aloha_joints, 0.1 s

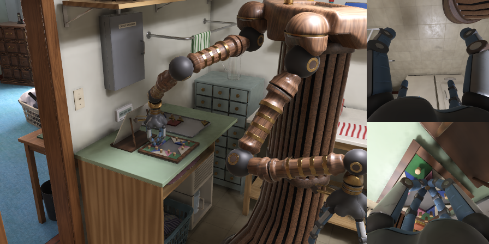R joints -29 83 127 106 -70 -58 52, 553 -390 46, 0 0 -100, -73 -68 0, 9, tips 0 -14 179, 13 0 179, 0 14 179, -15 0 179. L joints 10 38 103 130 -41 -113 -45, 80 623 136, 0 0 -100, 0 -100 0, 195, tips 0 110 179, 110 0 179, 0 -110 179, -110 0 179. Torso joints 565. Base. Camera 823 1430 959, -21 -89 -39, -97 23 1
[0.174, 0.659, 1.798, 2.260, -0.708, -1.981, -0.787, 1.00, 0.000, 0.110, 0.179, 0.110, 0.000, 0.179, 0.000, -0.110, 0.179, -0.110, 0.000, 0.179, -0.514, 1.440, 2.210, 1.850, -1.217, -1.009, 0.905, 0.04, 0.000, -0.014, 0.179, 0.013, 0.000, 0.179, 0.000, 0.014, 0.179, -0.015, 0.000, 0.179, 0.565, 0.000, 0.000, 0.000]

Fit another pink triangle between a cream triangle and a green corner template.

[0.174, 0.660, 1.798, 2.261, -0.708, -1.980, -0.787, 1.00, 0.000, 0.110, 0.179, 0.110, 0.000, 0.179, 0.000, -0.110, 0.179, -0.110, 0.000, 0.179, -0.510, 1.430, 2.214, 1.835, -1.211, -1.004, 0.910, 0.00, 0.000, -0.006, 0.174, 0.002, -0.001, 0.173, -0.002, 0.002, 0.173, -0.002, 0.000, 0.172, 0.565, 0.000, 0.000, 0.000]
